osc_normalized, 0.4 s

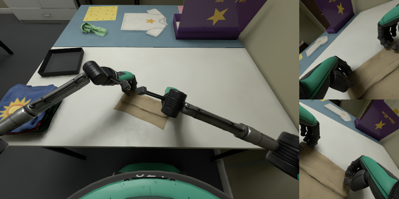R 407 -69 811, 3 10 -99, 94 -35 0, 9, tips 16 35 123, 21 58 125, 4 60 125, -13 62 122, -27 64 109. L 481 89 810, -6 -10 -99, -85 52 0, 16, tips 15 -30 124, 21 -61 125, 4 -61 125, -13 -62 122, -27 -64 109. Base. Head 0 51. Camera 121 0 1298, 54 0 -84, 0 -100 0

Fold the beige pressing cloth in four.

[-0.003, 0.010, 0.012, 0.003, 0.032, 0.021, 0.72, -0.003, -0.003, -0.003, -0.003, -0.001, 0.001, 0.000, -0.001, -0.003, 0.000, 0.000, 0.000, 0.000, 0.000, 0.000, -0.023, 0.002, 0.015, 0.021, 0.003, 0.029, 0.78, -0.002, -0.008, -0.002, -0.004, -0.001, 0.000, 0.000, 0.005, -0.003, 0.000, 0.000, 0.000, 0.000, 0.000, 0.000, 0.000, 0.000, 0.000, 0.000, 0.000]
